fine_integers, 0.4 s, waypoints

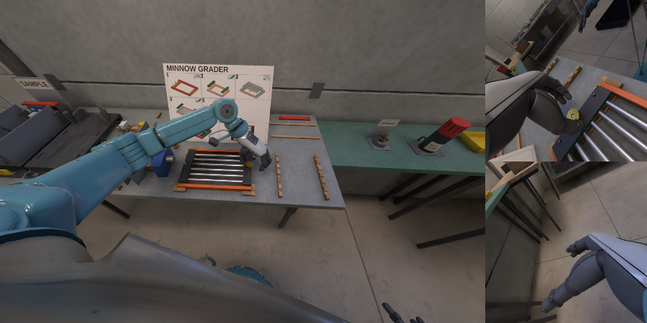R 212 -399 783, 84 22 -49, 0 -91 -42, 96, tips 15 -12 123, 21 106 124, 4 106 125. L 481 98 899, -1 0 -100, 2 100 0, 48, tips 19 -13 125, 24 -75 126, 6 -76 126. Base. Head 18 52. Camera 134 24 1370, 58 19 -79, 32 -95 0
21172,-39859,78266,-24086,2977,-13221,9600,1501,-1201,12308,2122,10563,12425,403,10633,12533,48064,9759,89892,-246,-31311,43,4796,1862,-1293,12502,2360,-7545,12554,633,-7634,12575,0,0,0,3228,9093

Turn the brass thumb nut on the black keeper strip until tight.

21193,-39864,78256,-24087,2978,-13219,9600,1500,-1198,12308,2123,10560,12426,403,10630,12534,49523,8418,89889,1343,-31446,75,4550,1252,-1614,12416,2407,-7552,12553,629,-7642,12571,4,5,-2,3208,9091
